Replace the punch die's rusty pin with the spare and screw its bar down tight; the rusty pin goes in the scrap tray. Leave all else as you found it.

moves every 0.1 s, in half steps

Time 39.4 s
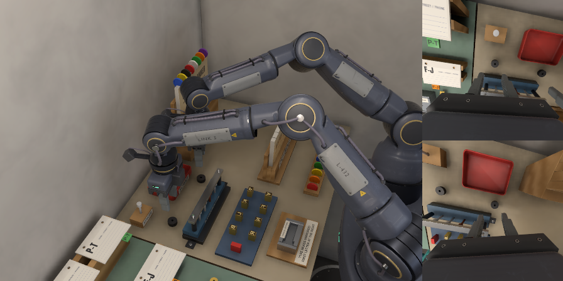C541 R488712476500600500514500599040e562641502 L470710435500600500535500594040e546637429

R512472442500584500500 L515472439500574500500e508462468
R515492429500602500494 L518492427500590500490
R515498423500610500500 L520498420500596500500
R514498422500610500500 L520498420500598500500
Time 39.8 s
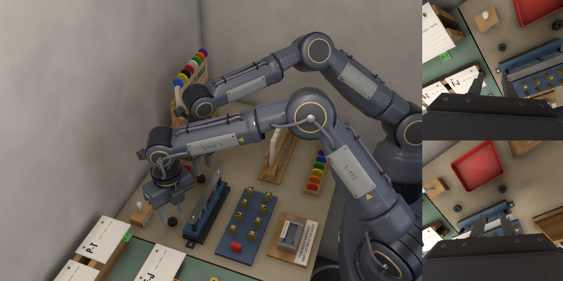C541 R491710461500600500575500566034e562636493 L473708420500600500583500555040e548628420

R514500422500610500500 L520498422500598500500
R513500430500612500500 L517500429500598500500
R512500444500612500500 L513498443500598500500
R508502465500600500500 L510498464498588501500
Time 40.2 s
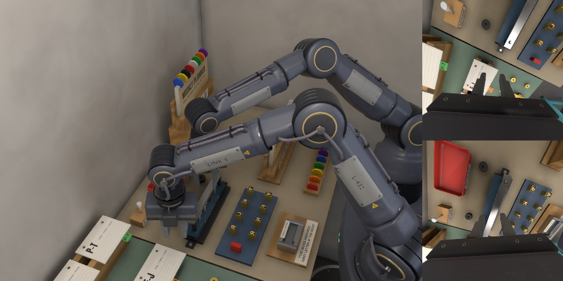C541 R493710448500600500600500493034e563634482 L476709407500600501599500489030e549620407

R506512485500580500500 L506498485498570501500
R503522497500552500500 L503498497500546500500
R503536503499526498500 L503498500499522498500
R501538502
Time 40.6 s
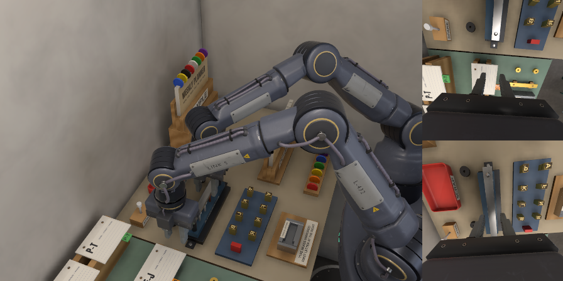C541 R493714447500600500593500462034e562634478 L476709406500600500592500462030e548619403

R501532502
R503520500501500502466
hold
R503500500
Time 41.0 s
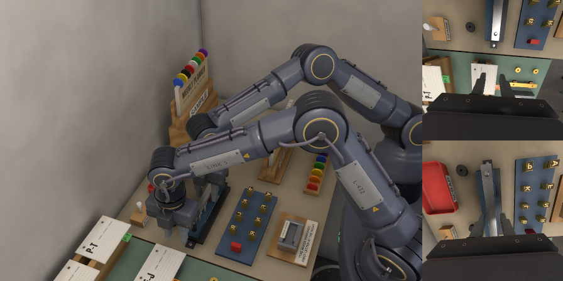C541 R493719447500600500592500461034e561636478 L476709406501600500592499462030e548619403

hold
hold
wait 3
R503496500
R503488500
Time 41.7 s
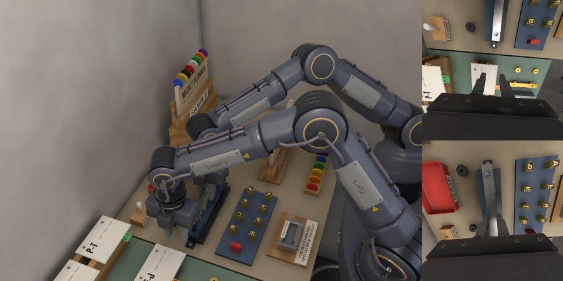C541 R493719447500600500592500462017e561635478 L476709406501600500592499462030e548619403

R503476500
R503464500
R503464500
R503468500
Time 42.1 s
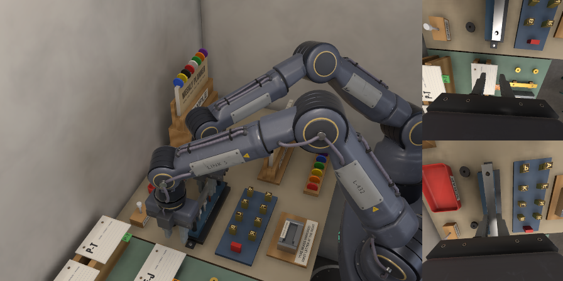C541 R493714447500600500592500461017e562634478 L476709406501600500592499462030e548619403

R506478511 L505498509
R514486533 L512498524
R526496561 L523498548
R536498589 L531498570
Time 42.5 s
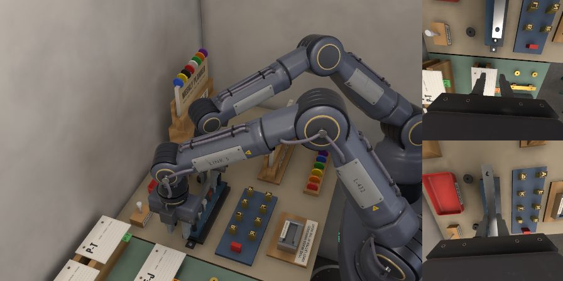C541 R495711451500600500592500462017e565630482 L477709409501600500592499462030e550618405

R544496608 L538498585
R547496616 L540498591e528502544
R548498613 L540502588e526504545
R546498612 L539506587e522508544
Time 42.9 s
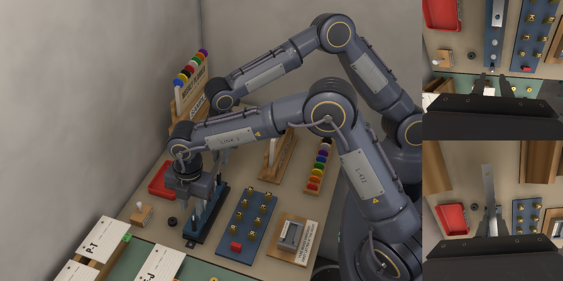C541 R504712476500600500592500462017e575624496 L485709428500600499592499462030e556618413

R545496613 L539512589e520510543
R545496610 L538518588e517514543
R543496601 L536522579e514516543
R534498578 L528518560
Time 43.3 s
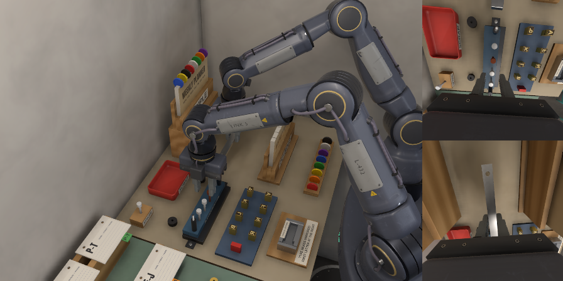C541 R514711499500600500592500462017e585620507 L493712447501600499592499462030e560621422

R521498548 L517512537
R510498522 L509506518
hold
R502496499500500500500
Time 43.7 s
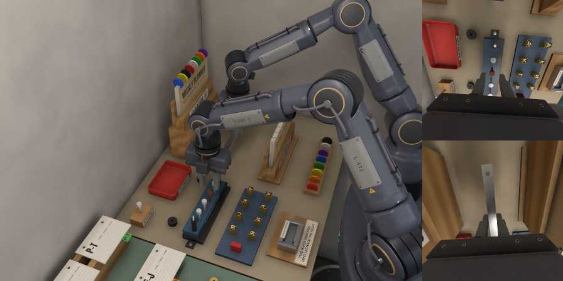C541 R516712506500600500592500462017e587620510 L495714452500600499592499462030e561622425

hold
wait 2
R500496497
L501498494
R500496497
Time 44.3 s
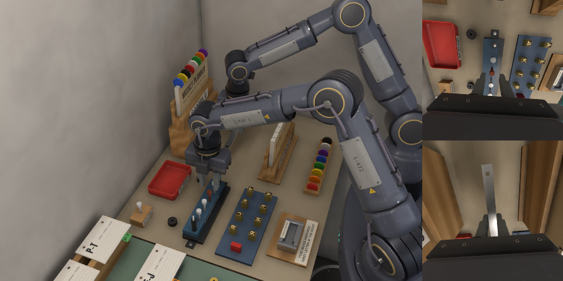C541 R516711506500600500592500462017e587620510 L495714452501600500592499462030e561622425

hold
hold
L502506499
L502514499
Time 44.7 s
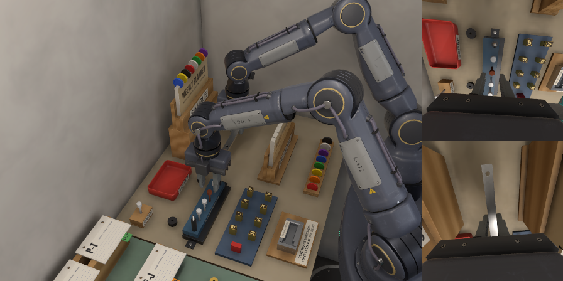C541 R516711506500600500592500462017e587620510 L495715451501600500592499462030e561622425

L500524500
L500530500
L502528499
L503520497501500502470
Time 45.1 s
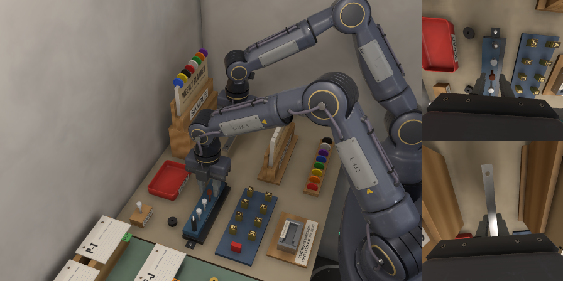C541 R516711506500600500592500462017e587620510 L495721452501600500592499462030e559624426

L502510499
L502502499
hold
hold
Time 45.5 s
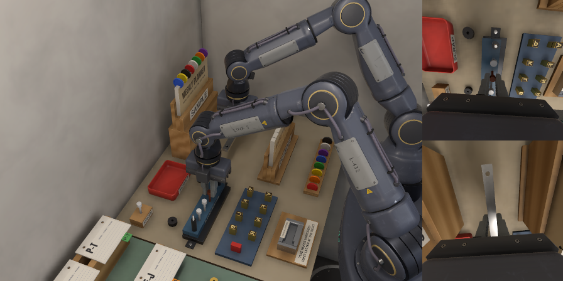C541 R516711506500600500592500462017e587620510 L495722452500600500592500462012e559624426

hold
L502496499
L502488499
L502476499
L500460497
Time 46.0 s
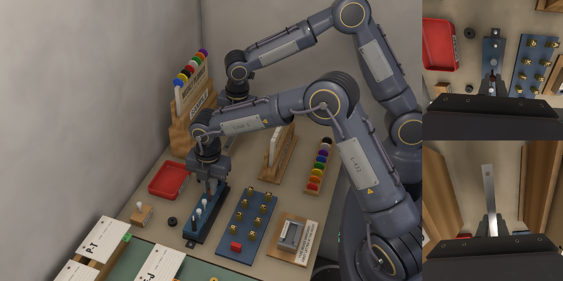C541 R516711506500600500592500462017e587620510 L495719452500600500592500462012e559623426

L499450498502498499500
L489454509509492495500
L478468520519482492500
L459482535531470490500
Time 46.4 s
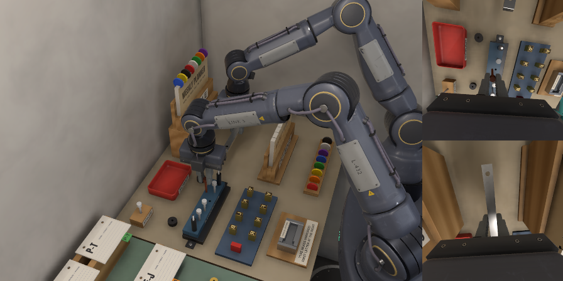C541 R516711506500600500592500462017e587620510 L492711455503600509595499470012e558622423

L446492544541460490500
L439496549548458492500
L435494550550456495500
L435492550551456500500
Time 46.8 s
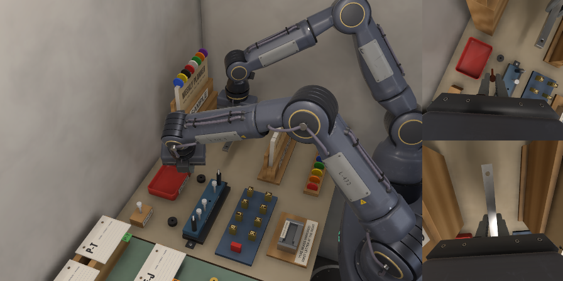C541 R516711506500600500592500462017e587620510 L478710465501591541600499500012e548626417

L435494547549456504500
L443504541550456508500
L455516531547458511500e475506463
L474532516537464511500e474508462
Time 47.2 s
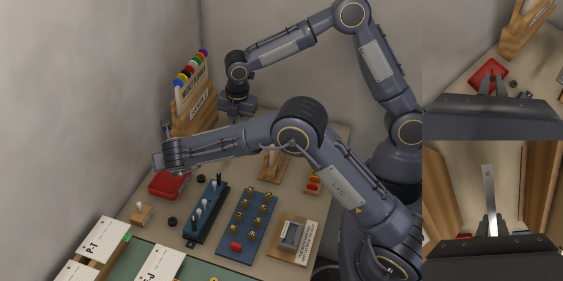C541 R516711506500600500592500462017e587620510 L467712473480572567596499529012e542627410

L491546505526474510500e469516461
L499546498515486506500e471518474
L502534496e480518491
L503518500e489512499
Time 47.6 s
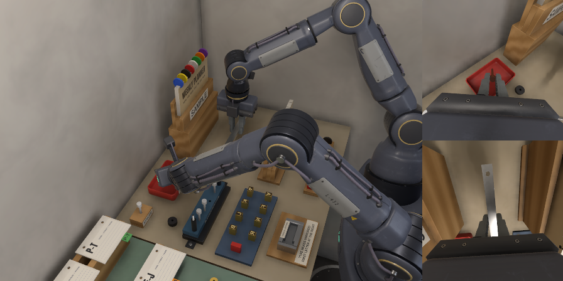C541 R516711506500600500592500462017e587620510 L466720473471564571592500538012e536630404

L504506499
hold
hold
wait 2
L501498502
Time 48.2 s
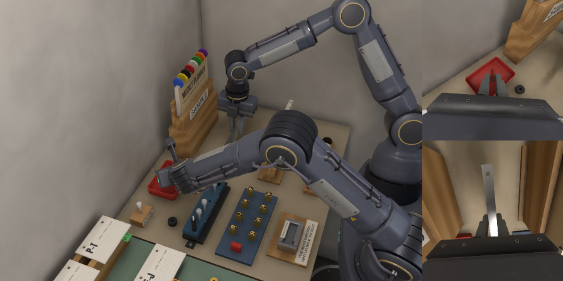C541 R516711506500600500592500462017e587620510 L467721473471564571593500538012e536631404

hold
L503498500
hold
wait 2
L500506500
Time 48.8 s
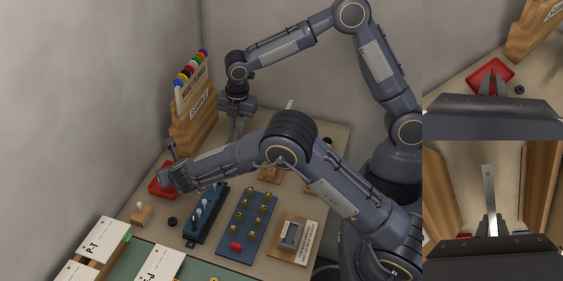C541 R516711506500600500592500462017e587620510 L467721473471564571593500538012e536631404

L498514501
L498524501
L500528500
L502526499
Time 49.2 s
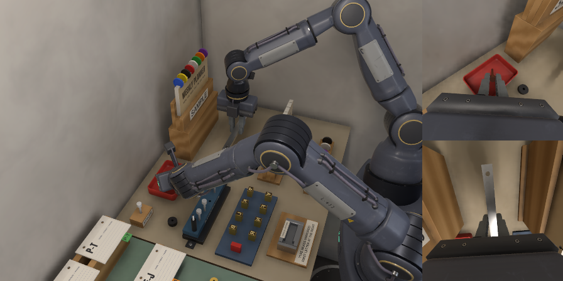C541 R516711506500600500592500462017e587620510 L466726474471565571593500538012e534634404

L502520499500498500516
hold
hold
L502498499
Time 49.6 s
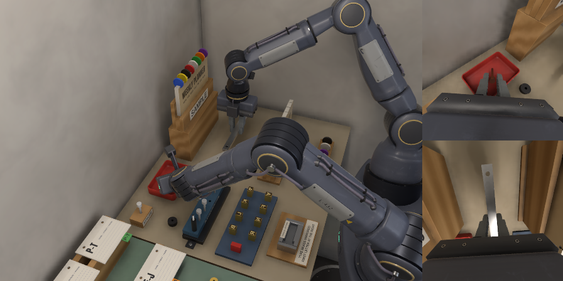C541 R516711506500600500592500462017e587620510 L466728474471565571592499539025e532635404

hold
hold
L502496499
L502484499
